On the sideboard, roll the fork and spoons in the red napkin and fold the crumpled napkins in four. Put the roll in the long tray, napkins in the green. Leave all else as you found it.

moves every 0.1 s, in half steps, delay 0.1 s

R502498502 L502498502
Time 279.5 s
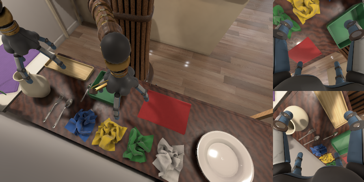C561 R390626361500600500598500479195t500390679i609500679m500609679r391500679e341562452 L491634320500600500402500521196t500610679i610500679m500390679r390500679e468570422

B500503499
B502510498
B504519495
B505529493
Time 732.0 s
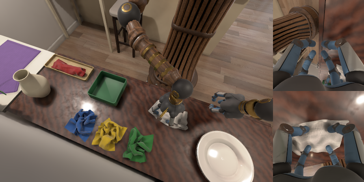C561 R552681315500600500498500600086t500447679i553499679m500552678r448499678e498591403 L624671324496590544543541420033t500526678i526500679m500474679r474500679e712575343

R506504525500524500500
R506504525500526500500m499502500
R510504525502526500500i500501500r498502501
R509504523502526500500t500500501
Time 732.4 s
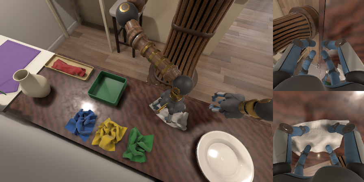C561 R553681319500600499517501599084t500447678i553499679m500551679r448498678e495592406 L624671324496590544543541420033t500526678i526500679m500474679r474500679e713575343

R509504523500524500500m500502500r497502501
R509504523500524500500m500501500
R511504522500526500500r497502502
R513504522500526500500
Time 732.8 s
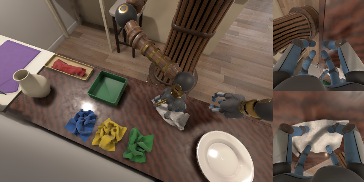C561 R555681323500600499535501594086t500447679i553500679m500553679r448499678e494595408 L624671324496590544543541420033t500526678i526500679m500474679r474500679e712575343

R515504521502524500500i501502501e506508499
R515504519502524502500r497502501
R515504519502526502500m500500501
R515504519502526500500
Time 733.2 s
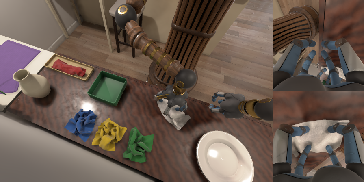C561 R558681327500600499552501585087t500447679i553500679m500553679r448499679e494597409 L624671324496590544543541420033t500526678i526500679m500474679r474500679e712575343

R517504519500524500500m500499500
R518504518500524500500
R518504516502526500500
R518504515502526500500
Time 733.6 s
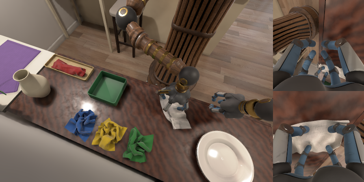C561 R562680330500600499568500573086t500447679i553500679m500553679r447500679e494600410 L624671324496590544543541420033t500526678i526500679m500474679r474500679e712575343

R520504514500524500500
R520504514500524500500i500500499
R519504512502524500500r498501500
R521504510502526500500e515508493
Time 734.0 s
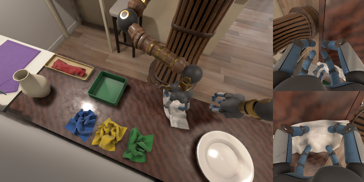C561 R566681332500600499581500559086t500447679i553500679m500552679r447500679e496603411 L624671324496590544543541420033t500526678i526500679m500474679r474500679e712575343

R519504510500524502500
R517504511500520502500i500500501
R514504509502516500500
R510504506502510500500
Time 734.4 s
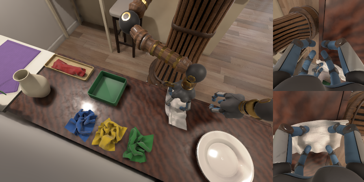C561 R570681334500600499590501544085t500447679i553500678m500552679r447500679e498604410 L624671324496590544543541420033t500526678i526500679m500474679r474500679e712575343

hold
R501504504500502500500m500501500
Rt500500499
hold
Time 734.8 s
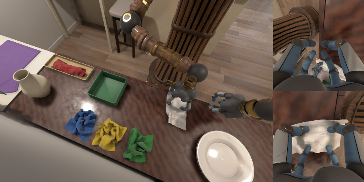C561 R571681334500600499592500540086t500447679i552500679m500552679r447500679e499605410 L624671324496590544543541420033t500526678i526500679m500474679r474500679e712575343

hold
hold
R500498502 L497498505496500501500
R500492502t500501500i500501500m500499500r501500500 L494498510492502502500m500499500r499500500
R499486504t500502500i496500499m500496499r504500499 L489496517484504503500
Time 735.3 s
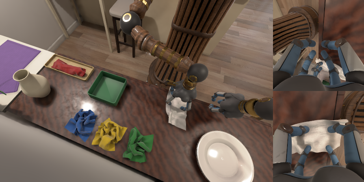C561 R571680334500600500592500539086t500447678i553500679m500553679r446501679e499605410 L624671324496590543543540419033t500526678i526500679m500474679r474500679e713575343

R497478505t500505499i491500498m500491498r509499498 L484496522479506505500t500501500i502500499m500498500r498500500
R498476502t500508498i487500497m500488497r513499497 L480496529475508506500m500499500
R498480502t500505499i493500499m500493499r507500499 L478496531471508507500t500502500i502500500m500498500r498500500e515478503
R498482509498498500500t500501502i502500502m500502502r499500502 L478496531469508507500
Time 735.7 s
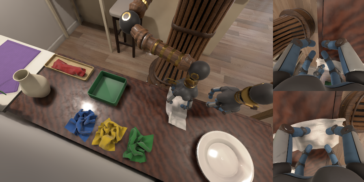C561 R571676334500600499592500539070t500454677i543500677m500543676r456500677e498604410 L620671328494596527537527411035t500527678i527500678m500473679r472500679e717572344

R497484515494496501500t500498501i501500501m500502501r498500501 L476496532469508507500t500502500i502500500m500498500r498500500
R494488526484494503500t500503499i495500499m500496499r505500499 L476498532469508507500
R490492537477490505500t500503501i498500501m500498501r503500501 L478496531469508507500t500502500i502500500m500498500r498500500
R488494546475486506500 L476496532469508507500
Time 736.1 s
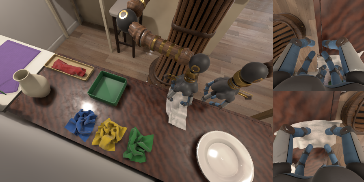C561 R570673338498600491590506543068t500455677i541500677m500542677r458500677e495603413 L615671334490599503530506405039t500529678i529500678m500471679r471500679e720568345

R488494548473486506500t500502501i499500501m500499501r502500501 L476498532471508507500t500502500i502500500m500498500r498500500
R490494545473486506500t500501500i499500500m500499500r501500500e459502546 L476500532471508508500
R490494545475486506500t500505498i493500498m500494498r506500498e461498546 L478502531469508509500
R490496545475488506500t500503500i498500500m500499500r502500500 L478504531470508511500
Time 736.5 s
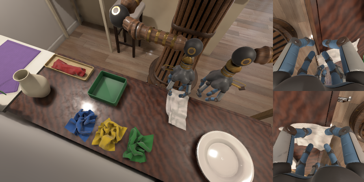C561 R568672347495595470585520550065t500457679i541500679m500542678r459500679e485605424 L610670340484597481524485404043t500531678i531500679m500469679r469500679e720569345

R490496545475488506500t500504500i496500500m500497500r504500500 L476508532472510512500
R488496546475488508500t500503501i498500501m500498501 L477512534475510516500
R489498543473486508500t500504500i496500500r504500500 L477516534475512518500
R493506543472486504500t500505500i497500500m500496500 L477520534476512520500
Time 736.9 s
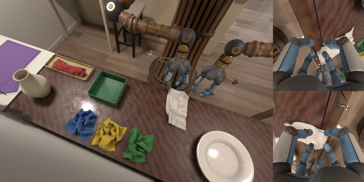C561 R565671355495588453579533552057t500461679i537500679m500538678r463500678e477605435 L605672345474590465520470407044t500532678i531500679m500469679r468500679e720578347

R495516540474488502500t500504500i497500500m500496500r503500500 L477520534476512520500
R499526539474488502500t500501500i499500500m500499500r500500501 L477520534476512520500
R500530537472488502500t500503498i494500498m500495498r505500498 L476520532478512519500
R503528532476490501500t500502500i498500500m500499500r502500500 L478518530479512517500
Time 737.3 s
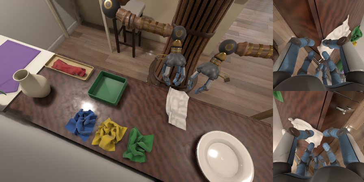C561 R564674363498576435573546551049t500466679i534500679m500535678r466500679e471608449 L599676352457577453517456412044t500532678i531500679m500469679r468500679e723593354

R502524526480492500500t500501500i499500500m500499500r502500500 L483514526481510515500
R502516518485494499500t500503499i496500498m500496498r505500498 L488510519486506511500
R501508512492496500500t500500501i501500501m500500501r500500501 L492506512493504508500
R499504506t500501500i499500500m500499500r501500500
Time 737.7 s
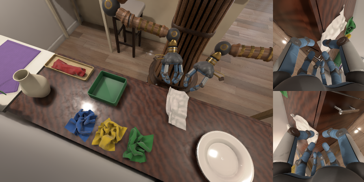C561 R565679369502564423569554548043t500469678i530500677m500531677r470500677e469612459 L594679358445564446517446418044t500532678i531500679m500469679r468500679e725603360

Rt500503499i496500499m500496499r504500499
Rt500501500i500499500m500501500r500499500
Rt500498501i503500501m500501501r498500501
hold
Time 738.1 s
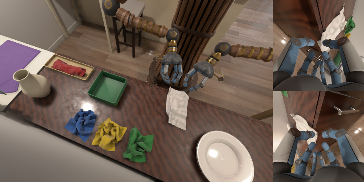C561 R565679369503564423569555548041t500470678i529500678m500531677r471500678e469612460 L594679358445564447517446418044t500532678i531500679m500469679r468500679e726604361

hold
R506498499t500500501i500500501m500499500 L506498499
R513500495t500501500i499500500m500498500r501500500 L514498497498498500500
R523502491t500503499i496500499m500496499r504500499 L525496492
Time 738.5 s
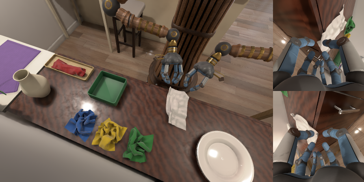C561 R566679369503564423569555548044t500468679i532500679m500532678r469500679e469612460 L595679357445564446517445418044t500532678i531500679m500469679r468500679e726603361

R534502486t500502500i498500500m500498501r502500500 L535496490500498500500
R544502484t500503499i497500499m500498499r503500499 L546494486500496500500
R547504479t500506498i493500497m500494497r506500497 L553492482500494500500
R551504478t500501500i499500500m500499500r501500500 L555492482500494500500
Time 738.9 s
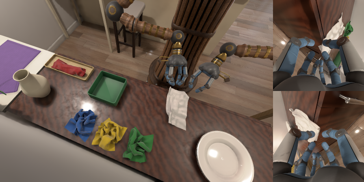C561 R574680365503564423569555548038t500471678i529500678m500529678r472500678e474617454 L603678354446563445519445419044t500532678i531500679m500469679r468500679e733599363

R551502478t500502499i496500499m500496499r503500499 L554494484500494500500
R549502481t500498501i504500502m500504502r496500502e541534474 L555494482500494500500
R549504479t500502499i498500499m500499499r502500499 L555494482500496500500
R544504478t500500501i501500501m500501501r499500501 L555492482500496500500
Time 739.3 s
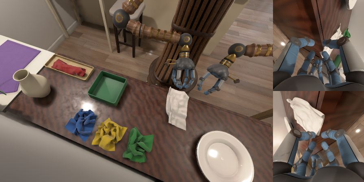C561 R585681360502564423569555548034t500473678i527500678m500527678r473500678e484624447 L616677349449564442523445419044t500532678i531500679m500469679r468500679e744592368

R540504477t500501500i498500500m500498500r501500500 L551492482500494500500
R535502474t500503499i494500498m500494498r505500498 L546494486
R528502471t500499501i500500501m500500501r500500501 L538494487500496500500
R524504472t500501500i499500500m500499500r501500500 L525496492
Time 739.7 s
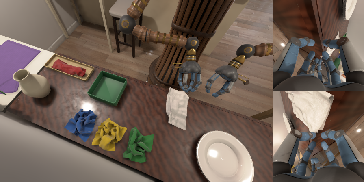C561 R594682353502564423569555548029t500475677i523500677m500524677r476500677e493629441 L627676345450564441526446420044t500532678i531500679m500469679r468500679e753584374

R517504474t500498501i504500502m500503502r497500502 L514498497
R498500484 L504498501
R483498496i502500501
R474498502
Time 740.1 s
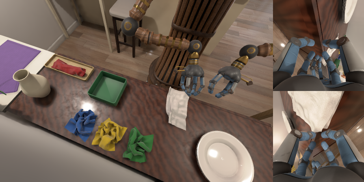C561 R596683348502564423569555548033t500474679i526500679m500526679r474500679e497630437 L630676344451564441526446420044t500532678i531500679m500469679r468500679e756581376

R475498508
R477498509
R479498509
R479498509
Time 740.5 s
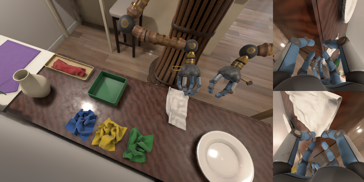C561 R591683349503564423569555548034t500473679i527500679m500527679r474500679e492628439 L630676344451564441526446420044t500532678i531500679m500469679r468500679e756581376

R479500509
R481500506
R482498504
R488498501
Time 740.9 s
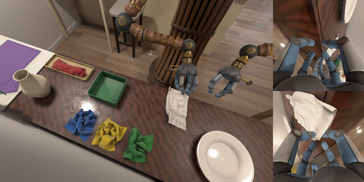C561 R586683350503564423569555548034t500473679i527500679m500527679r474500679e489626442 L630676344451564441526446420044t500532678i531500679m500469679r468500679e756581376

R492500500
R494500499
hold
R498498500
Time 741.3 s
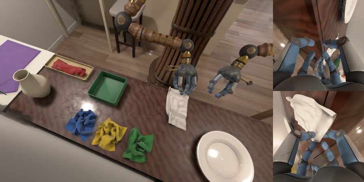C561 R585683350503564423569555548034t500473679i527500679m500527679r474500679e487625442 L630676344451564441526446420044t500532678i531500679m500469679r468500679e756581376

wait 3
Rt500504500i495500500m500495500r505500500
hold
Rt500505500i494500500m500495500r505500500
Rt500505501i494500500m500494500r505500500
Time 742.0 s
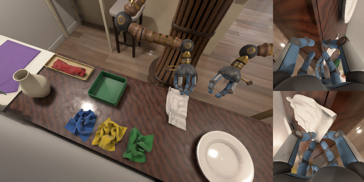C561 R585683350503564423569555548026t500477679i523500679m500523679r477500679e487625442 L630676344451564441526446420044t500532678i531500679m500469679r468500679e756581376

Rt500504500i494500500m500495500r505500500
Rt500505500i494499500m500494500r506500500
Rt500506499i493499499m500494499r506500499
Rt500505500i493499499m500494500r506500500
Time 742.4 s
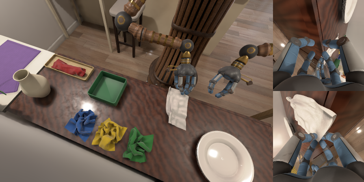C561 R585683350503564423569555548015t500483679i517501680m500517679r483500679e487625442 L630676344451564441526446420044t500532678i531500679m500469679r468500679e756581376

Rt500505500i493499499m500494500r506500500
Rt500505500i494499499m500494500r505500500
Rt500506500i493498499m500493499r507500499
Rt500507499i495498499m500491500r509500499
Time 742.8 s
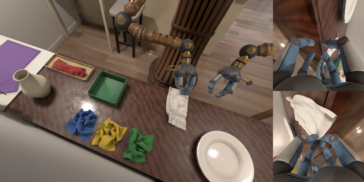C561 R585683350503564423569555548007t500487680i513502680m500513680r486500681e487625442 L630676344451564441526446420044t500532678i531500679m500469679r468500679e756581376

Rt500502498i497498498m500490499r509500500
Rt500506497i493498497m500489498r508500496
Rt500510495i487498494m500488493r513500492
Rt500513494i483498491m500484489r516500489
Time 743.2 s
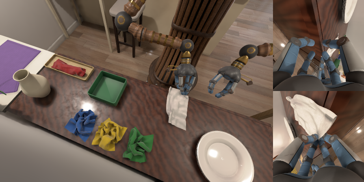C561 R585683350503564423569555548003t500487681i513502681m500510683r489500682e487625442 L630676344451564441526446420044t500532678i531500679m500469679r468500679e756581376

Rt500514493i481497490m500482488r517501489
hold
Rm500483490
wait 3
R498498502
R498494502
R498490500
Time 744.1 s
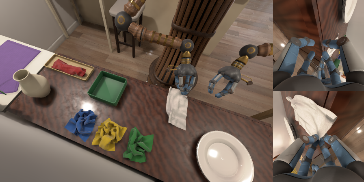C561 R585683350503564423569555548000t500489681i513503681m500509682r490499681e487625442 L630676344451564441526446420044t500532678i531500679m500469679r468500679e756581376

R496486501
R496482501
R496480501
R497480503
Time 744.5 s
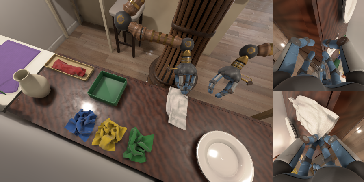C561 R584680350503564423569555548001t500489681i513503681m500509682r489499681e486623442 L630676344451564441526446420044t500532678i531500679m500469679r468500679e756581376

R497478503t500510495i485497493m500487493r513501493
R497480503t500508496i488497495m500490495r510501495
R497486503i488497494
R498490502
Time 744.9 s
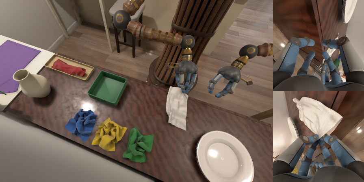C561 R584676350503564423569555548001t500489681i513503682m499509682r489499681e485622441 L630676344451564441526446420044t500532678i531500679m500469679r468500679e756581376

R498492502m501489495
hold
hold
hold
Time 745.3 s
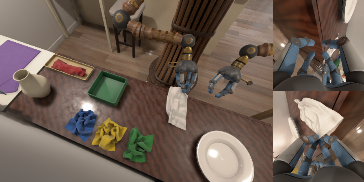C561 R583675350503564423569555548001t500489681i513503682m499509682r489499681e485621441 L630676344451564441526446420044t500532678i531500679m500469679r468500679e756581376

hold
R498496500499502496500
R496494501500506492500 L497498503
R493492504499510488500 L495500503
R489490505500514484500 L491500506500498498500
R486488503501518477500 L490502508
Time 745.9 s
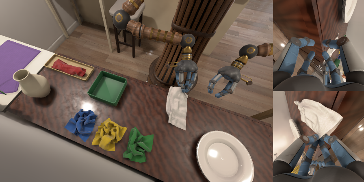C561 R583674350503564423574551545001t500489681i513503682m499509682r489499681e485623444 L630676344451564441526446420044t500532678i531500679m500469679r468500679e755582376

R484486502501520475500e506532546 L489502507t500501500i501500500m500499500r499500500
R486484501500522473500e510534545 L487502507
R486484503500522473500 L484504510
R484484503500522473500t500509495i487497493m501488494r512501494 L482504510
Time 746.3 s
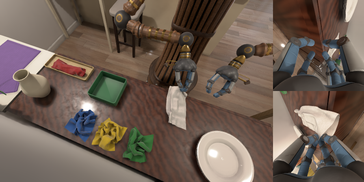C561 R580671350503564423588535533001t500489681i513503682m499509682r489499681e486629453 L627676346452564440527445420045t500532678i532500679m500468679r468500679e753585374

R484486502500522473500i488497493m501489494r511501494 L480504511500498500500t500501500i501500500m500499500r499500500
R484488502501522475500i487497493m501488494r512501494 L480504511
R484488503501522475500i488497494m501489494r511501494 L480506511
R482486504500522473500 L480504513
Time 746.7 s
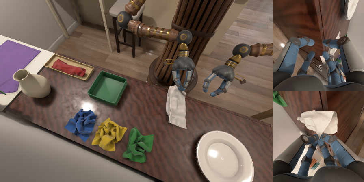C561 R576668350503564423597516517001t500489681i513503682m500509682r489499681e488635462 L623678347452564440527446421046t500533678i533500679m500467679r467500679e750589373

R480486504500522473500 L480504511498498500500t500501500i502500500m500499500r499500500
R478488503500522473500t500509495i487497493m500488494r512501494 L480504511
R478490503500522473500t500508496i488497494m500489495r510501495 L480504511i501500500m500499500
R479492505501522475500t500509495i487497493m500488494r512501494 L480504511
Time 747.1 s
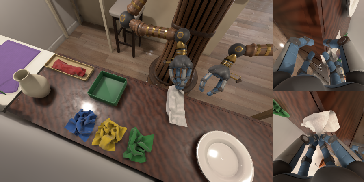C561 R572665350503564423600495500001t500489681i513503682m500509682r489499681e492640470 L619679349453563439528445421048t500534678i534500679m500466679r466500679e746595372

R479492505501522475500t500508496i488497494m501489494r511501494 L480506511500498500500t500501500i501500500m500499500r499500500
R479492505500522473500r511501494 L482506510m500499500
R476492503500522473500t500509495i487497493m500488493r512501493e527522537 L482504510
R477494505500522473500t500510495i485497493m500487493r513501493 L482504510
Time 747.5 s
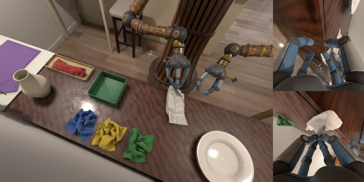C561 R567664351503564423595475483001t500489681i513503682m500509682r489499681e496645478 L615681351453564439529445421050t500535678i535500679m500466679r465500679e742600371

R477494505501522475500i486497493m501488494r512501494 L480504511t500501500i501500500m500499500r499500500
R477496505501522475500i485497492m500487493r513501493 L480504511500498500500
R477496505500522473500i487497493m500488494r512501493 L482504510m500499500
R479498505500522473500i485497492m500486493r513501493 L480504511
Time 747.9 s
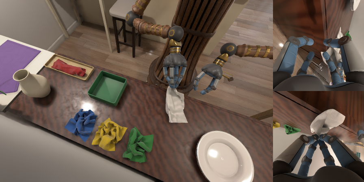C561 R562663351503564423584457467001t500489681i513503682m500509682r489499681e502649486 L610682353454564438529445422051t500536678i536500679m500465679r465500679e738604370

R479500505501522475500t500511494i484497491m500485492r515501492 L480504513t500501500i501500500m500499500r499500500
R477502505503522475500t500512493i483497490m500484491r516501491 L482506510m500499500
R477502505502522473500t500513493i481497489m500483490r517501490e526514525 L484506510500498500500
R479502505500522473500m500482490r518501490e528512526 L486504509
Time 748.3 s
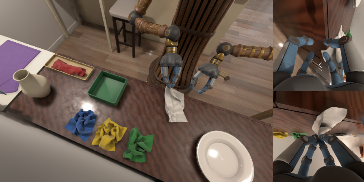C561 R557663352502564423567442454000t500489681i513503682m500509682r489499681e507652492 L606683355454564438530445422053t500536678i536500679m500464679r464500679e734608370

R477502507501520475500e524510523 L489502507
R479502507501518477500e516508517 L491500506
R484502503500516482500e500500508 L491500506
R488500503501512487500e486494501
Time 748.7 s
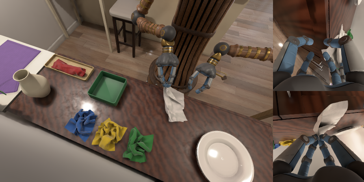C561 R552664353503564423546431444000t500489681i513503682m499509682r490499681e512654497 L604684356454564438530445422054t500537678i537500679m500463679r464500679e731611370

R493500504500506492500i482497490m501484491r516501491e483492498 L498500502
Rt500511494i483497491m501485492r515501492e490496500
Rt500509495i487497493m501489494r511501494
R500498502500500500500t500508496i488497494m500490495
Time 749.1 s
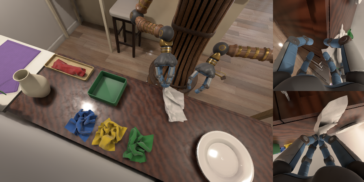C561 R551664353503564423537428442000t500489681i513503682m500509682r490499681e509652498 L603684357454564438530445422054t500537678i537500679m500463679r464500679e730612370

hold
R500500502
L498498500t500501500i501500500m500499500r499500500
R497500503499502496500 L494500501500498500500
R495502505500506492500 L488500503t500502500i502500500m500498500r498500500
